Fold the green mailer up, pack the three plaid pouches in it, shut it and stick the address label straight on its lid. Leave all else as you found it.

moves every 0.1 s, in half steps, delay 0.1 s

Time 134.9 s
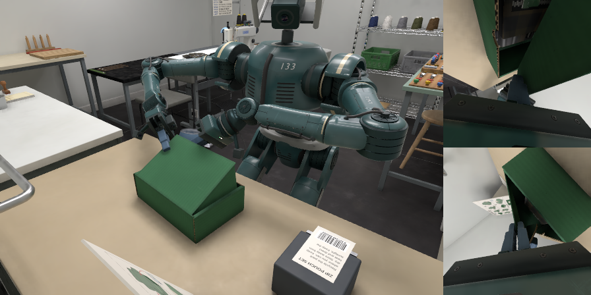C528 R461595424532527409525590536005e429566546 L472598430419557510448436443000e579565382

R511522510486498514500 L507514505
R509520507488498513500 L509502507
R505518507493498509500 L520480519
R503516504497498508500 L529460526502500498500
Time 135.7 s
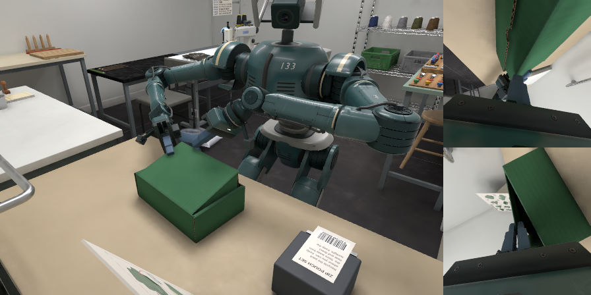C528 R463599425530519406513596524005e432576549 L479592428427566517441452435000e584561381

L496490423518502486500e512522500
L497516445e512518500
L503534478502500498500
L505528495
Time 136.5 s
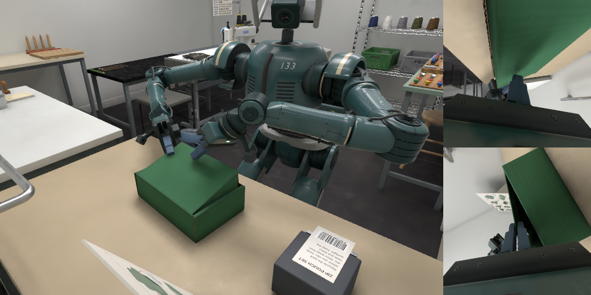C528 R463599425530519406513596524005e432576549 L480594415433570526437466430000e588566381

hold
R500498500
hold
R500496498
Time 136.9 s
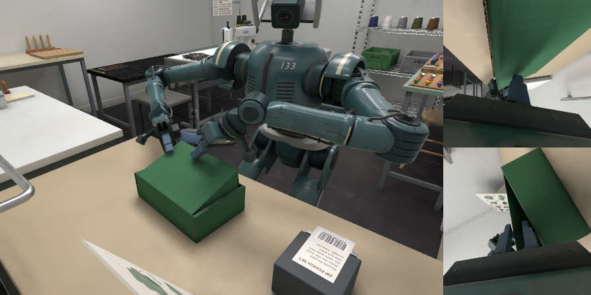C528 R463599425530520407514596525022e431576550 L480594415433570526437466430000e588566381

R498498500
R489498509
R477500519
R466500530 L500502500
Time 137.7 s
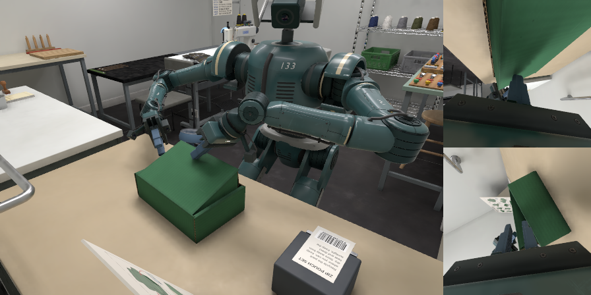C528 R452599435530520407514596525022e437582560 L480594415433570526437466430000e588566381

R462462529506500497500 L505538505
R472462512520502486500 L505538505
R482470502533506476500 L504530503
R484474498542510473500 L502526502
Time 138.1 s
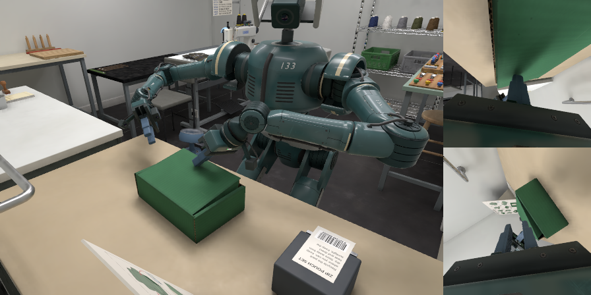C528 R445592440531528409521591535022e437576565 L481600416433570526437466430000e589568381

R487478494553512467500 L502528502
R488478486564514458500e472474438 L500526500
R490478485569514455500e469470413 L500518500
R492476485571516453500
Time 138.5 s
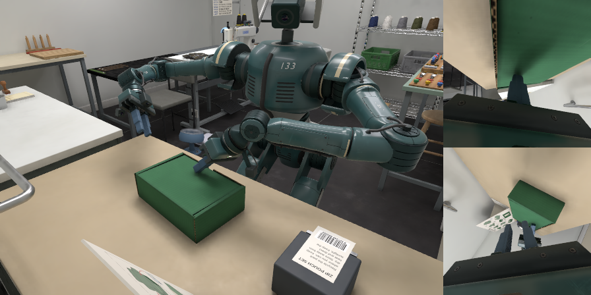C528 R442587438534555424546561565022e432570556 L481605416433569526437465430000e590571381

R495478489564514458500 L500496500
R497480492553510467500 L500478500
R497484494542508475500 L500454500e496472497
R499488496529506482500 L500438502e494464497
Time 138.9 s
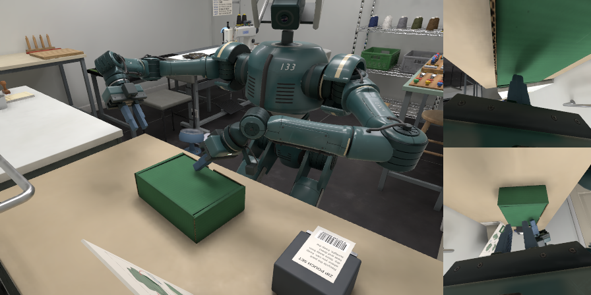C528 R441582436547572449564512576022e428564537 L481602416433570526437466430000e590571381

R500494498515504490500 L500452502
L498478500
hold
L500500500
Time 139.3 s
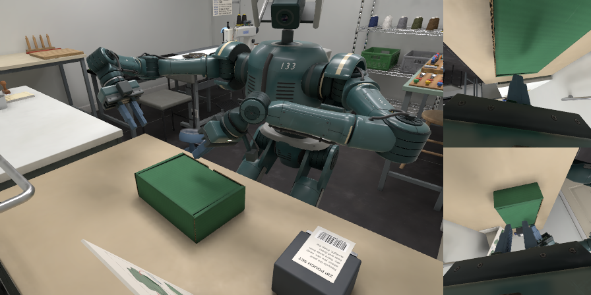C528 R441581436550574456566499575022e428561530 L481594416433570526437466430000e589566381

R500500500500500500478 L502500500500500500526
R500500500 L516500486496500501500
L537500467491500507500
L562498444486500512500
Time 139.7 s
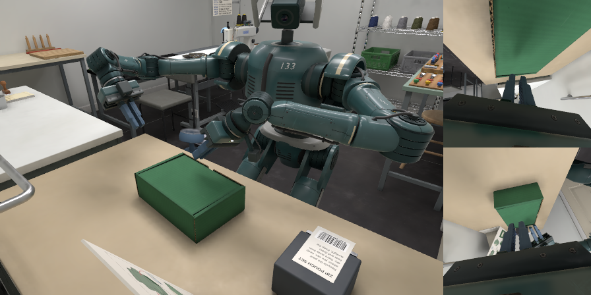C528 R441581436550574456566499575004e428561530 L483594414432570524438463431015e591566381

L582498426482500518500
L593498420479500519500
L596498418478500517500
L596496418478500517500
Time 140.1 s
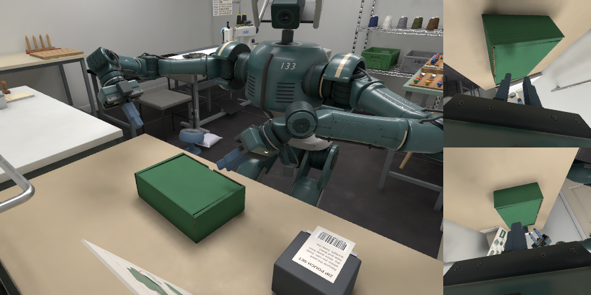C528 R441581435550574456566499575000e428561530 L501593398423563515444446437026e614567384

L593496420480500517500
L594496418479500519500
L596496418479500519500
L597502422480500517500
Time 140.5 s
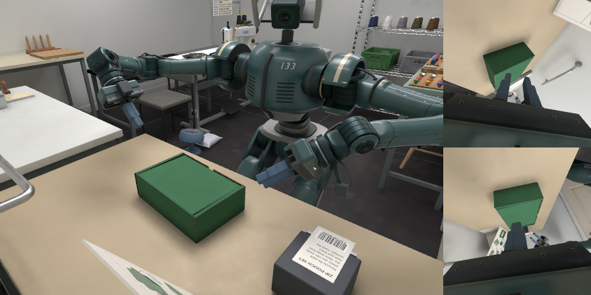C528 R441581436550574456566499575000e428561531 L522592380415553505453430447026e639565396

L599508426480500514500
L601518435485502510500
L606530445491502507500e539484543
L594534458495500505500
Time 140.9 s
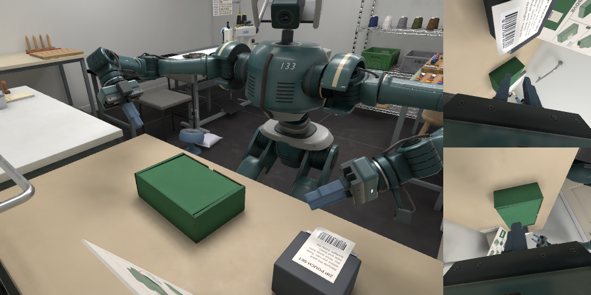C528 R441581436550574456566499575000e428561531 L545595365410545499460420456026e652558408

L579532470
L559528482
L540520489
L523512493
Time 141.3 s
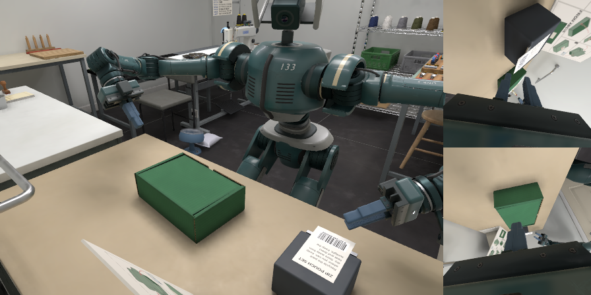C528 R441581435550574456566500575000e428562530 L560602359410543498462418457026e657557415

hold
hold
hold
hold
L475510489
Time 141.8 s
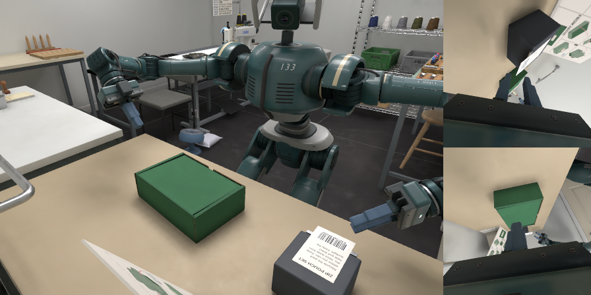C528 R441581436550574456566499575000e428562530 L562603358410543498462418457026e657556415

L452518480500498500500
L452518480500496500500
L468512486
L485506494
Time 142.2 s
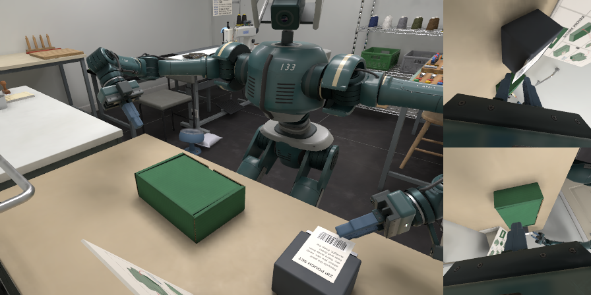C528 R441581435550574456566499575000e428562530 L554606355410543497463418456026e653559409

L496504497
hold
hold
L500498500500500500474
hold
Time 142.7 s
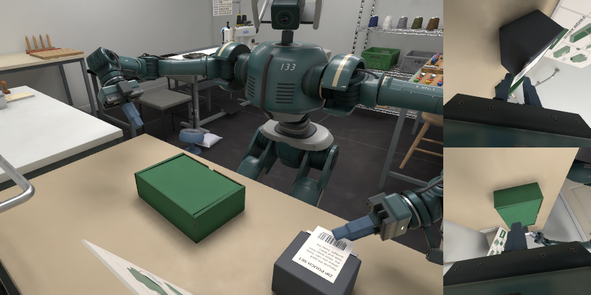C528 R441581435550574456566499575000e428562530 L553606354410543497463418456026e652560408

L500496500
L500496500
L500498500
L502510500
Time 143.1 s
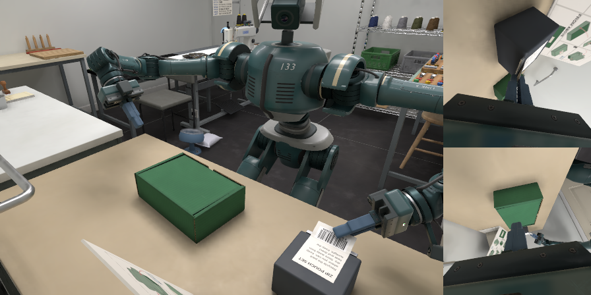C528 R441581436550574456566500575000e428562530 L553603354409541496464417458001e652560408

L502510502
L500502500
L500490498
L499476496
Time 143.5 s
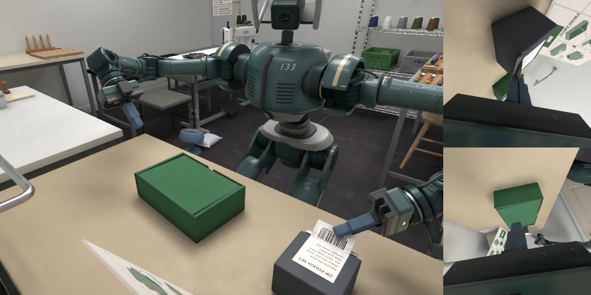C528 R441581436550574456566499575000e428562530 L552603354409542496463417457000e652560408

L495464493
L493462491
L493458491
L493454493
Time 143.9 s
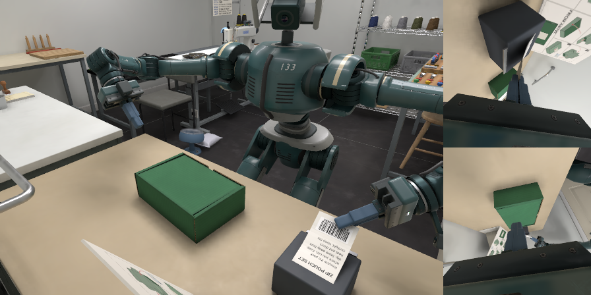C528 R441581435550574456566499575000e428562530 L551595352410543497463418456000e652560408

L494446497
L496442503
R505504491 L479448519
R513508481 L455456536
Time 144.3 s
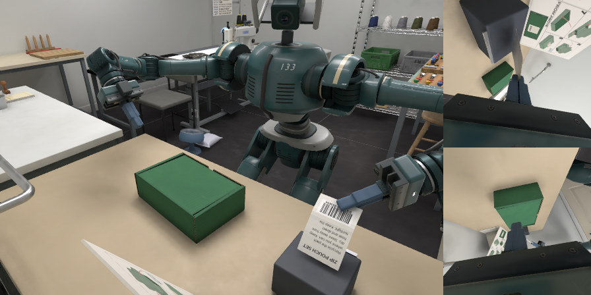C528 R441581435550574456566500575000e428562530 L550583352410543497463418456000e652559408

R515510476500502500500 L428476555500502500500
R520512472 L408494571500504500500
R520512470500502500500 L399502577500504502500
R520512470500504500500 L399502575500504502500e455512456
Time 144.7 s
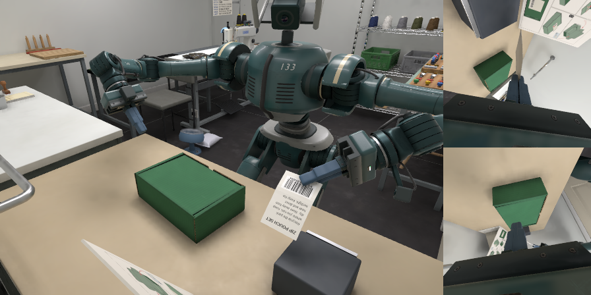C528 R445583430550574455567500574000e428562527 L533579365410543498461418457000e649561404

R520512470 L399500577e442508450
R520512470500502500500 L399500579500504500500
R518514470500502500500 L399502577502504500500
R520512470 L399504575502502500500
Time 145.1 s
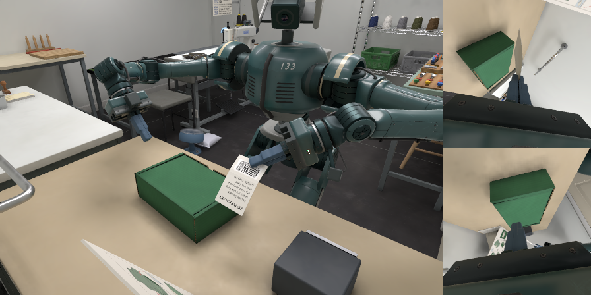C528 R449586423549574454569499573000e429563522 L511580382410543501460418459000e637563394

R520512470500504500500 L401502576500502500500
R520510470 L403502576500504500500
R515510476 L417502566e401510473
R513508479 L433502552e418508483
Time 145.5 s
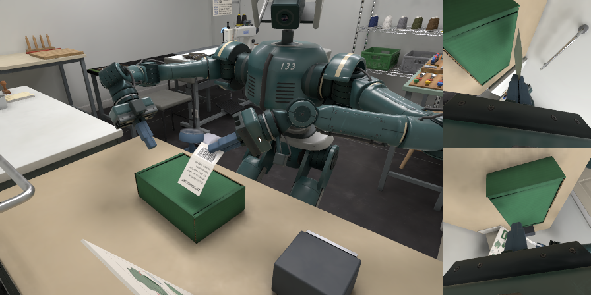C528 R453588417548574454570499572000e430564516 L489580399410543504459418460000e615566384

R510504485500502500500 L449500538500502502500e439504490
R508502489 L464500526e454506496
L484500512
R500500498 L497502504
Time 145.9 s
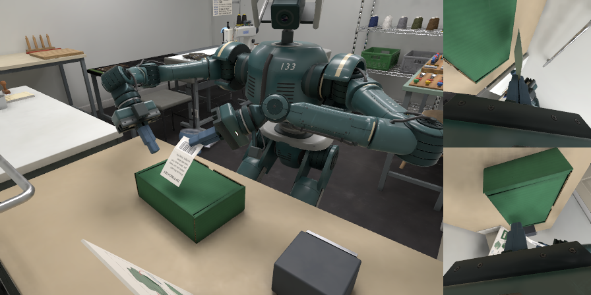C528 R455589414548574453570499571000e431564513 L479580407410543505459418460000e600568381

hold
L500500500
L500502500
L500520500
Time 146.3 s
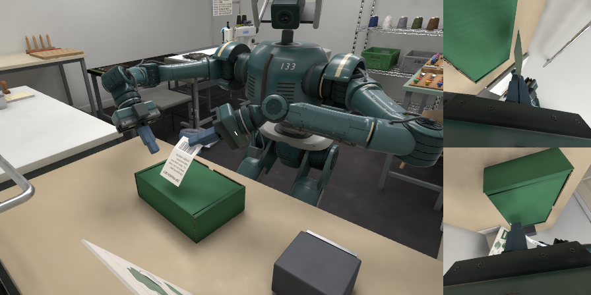C528 R455589414548574453571499571000e431564513 L479580407410543505459418460000e600568381

L500540500
L500546500
L500540500
L504534503
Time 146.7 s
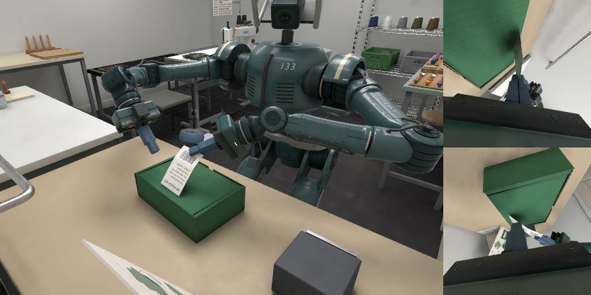C528 R455589414548574453570499571000e431564513 L479588407410542505459418460000e600572382

R504502497 L509530507
R521510479 L511528511
R542520459 L511528511
R560528441 L511530510500500498500
